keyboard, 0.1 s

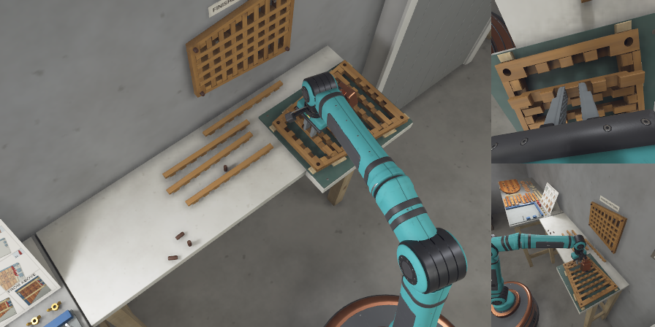R 189 1359 823, -2 100 2, -61 -3 79, 20. Camera 1419, -1 89 46, 100 1 0

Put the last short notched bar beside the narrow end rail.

> a1 x20
